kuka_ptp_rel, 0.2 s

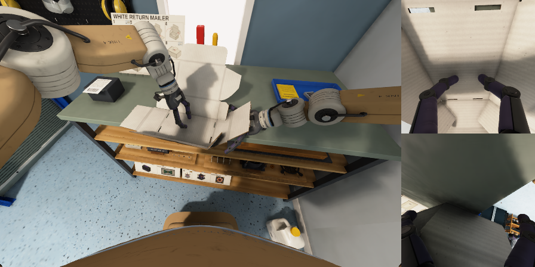R joints 101 42 -124 106 -10 6 -31, 460 -100 14, 27 74 -62, -95 7 -32, 126, tips 0 -98 129, 0 97 132. L joints 108 -2 -122 53 -57 44 -40, 493 56 26, -8 -30 -95, 97 -25 0, 37, tips 0 28 146, 0 -26 146. Torso joints 421. Base. Head 0 52. Camera 106 -2 433, 62 0 -79, 0 -100 0

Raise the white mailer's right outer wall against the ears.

L: PTP_REL {A1 -0.62, A2 -0.07, A3 -0.07, A4 -0.15, A5 0.34, A6 -0.44, A7 0.00}
L: GRIP(38.0)
